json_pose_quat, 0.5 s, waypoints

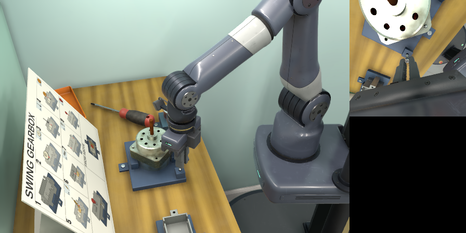R 411 190 74, 0 -1 -100, -53 -85 1, 9. Base. Camera 417 885 791, 1 -77 -63, -100 0 -1
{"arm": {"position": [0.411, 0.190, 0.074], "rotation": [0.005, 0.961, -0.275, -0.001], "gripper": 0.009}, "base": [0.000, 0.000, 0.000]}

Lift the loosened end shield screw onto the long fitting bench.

{"arm": {"position": [0.411, 0.190, 0.060], "rotation": [0.004, 0.961, -0.275, -0.001], "gripper": 0.005}}
